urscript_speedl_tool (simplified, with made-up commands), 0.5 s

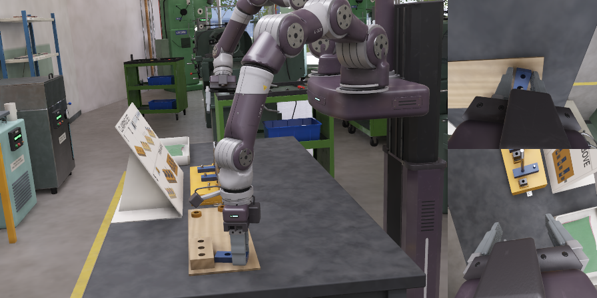R -22 303 1823, -6 87 -48, -100 -6 0, 94. L 6 487 1016, 1 100 1, -17 1 -99, 40. Base. Camera 506, -1 24 97, 100 6 0

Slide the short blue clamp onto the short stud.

right: speedl(in_tool([0.000, 0.000, 0.000, 0.00, 0.00, 0.00]), a=5)
right: rq_move(1)
left: speedl(in_tool([0.000, 0.000, 0.001, 0.00, 0.00, 0.00]), a=5)
left: rq_move(197)
set_base([0.000, 0.000, 0.000])
